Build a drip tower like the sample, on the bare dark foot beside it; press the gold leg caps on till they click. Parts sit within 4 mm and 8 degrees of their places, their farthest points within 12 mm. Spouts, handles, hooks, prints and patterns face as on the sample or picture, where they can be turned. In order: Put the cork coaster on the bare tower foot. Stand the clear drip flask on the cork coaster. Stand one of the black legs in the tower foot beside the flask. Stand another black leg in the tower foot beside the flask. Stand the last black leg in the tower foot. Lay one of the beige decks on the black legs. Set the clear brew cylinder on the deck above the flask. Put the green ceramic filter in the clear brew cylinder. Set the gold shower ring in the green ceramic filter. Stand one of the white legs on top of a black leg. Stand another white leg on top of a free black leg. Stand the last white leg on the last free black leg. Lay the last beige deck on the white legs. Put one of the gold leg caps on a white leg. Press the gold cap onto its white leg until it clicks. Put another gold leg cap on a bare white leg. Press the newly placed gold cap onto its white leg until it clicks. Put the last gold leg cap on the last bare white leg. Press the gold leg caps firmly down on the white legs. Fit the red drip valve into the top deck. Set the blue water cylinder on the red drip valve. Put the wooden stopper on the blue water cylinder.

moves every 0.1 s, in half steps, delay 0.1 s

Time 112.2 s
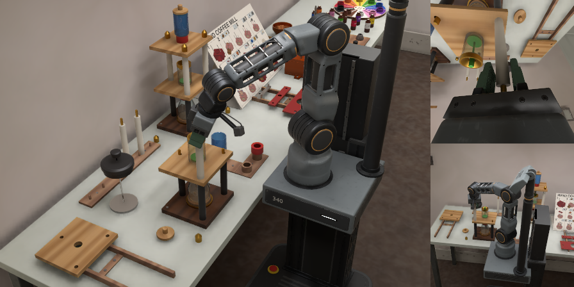C534 R479716572466594509474500403031e571649602

R519444496
R525430495
R523428499498498499500
R512438508
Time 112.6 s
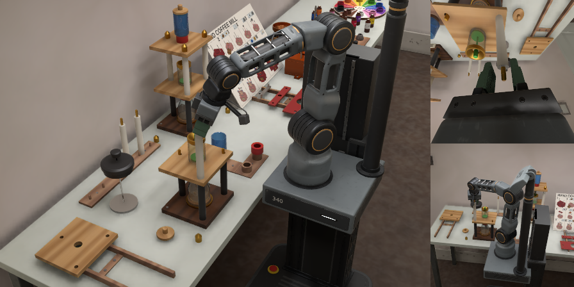C534 R483704571466594509474500403031e575650604

R485456533499494497500
R462472559501490496500
R445492574499490494500
R434508579498490496507
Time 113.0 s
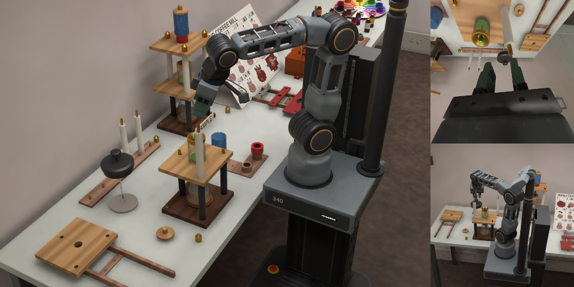C534 R480693578468594506479499402031e576650603

R431524576499492497500
R432534575501494496500
R432542572501496496500
R429548568499498497500
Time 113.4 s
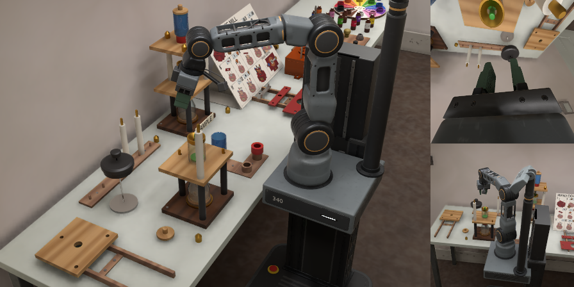C534 R466697595471596503485499401031e565649600

R433554563499500497500
R434556561501504496500
R432558560502508497500
R432560560499510497500
